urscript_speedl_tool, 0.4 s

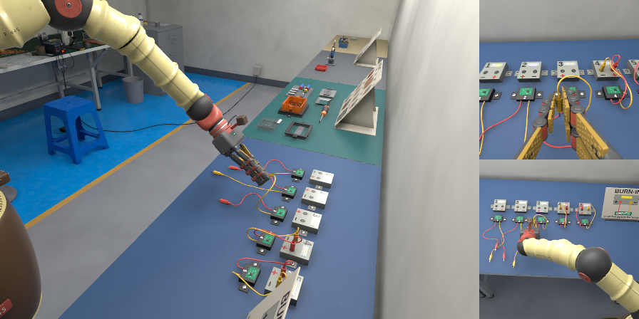R 93 530 824, 71 65 -29, -36 -2 -93, 11. Base. Camera 639, 2 50 87, 100 -5 0

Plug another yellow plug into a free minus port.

speedl(in_tool([0.105, 0.040, 0.161, -0.03, 0.93, 0.00]), a=5)
rq_move(254)
set_base([0.000, 0.000, 0.000])
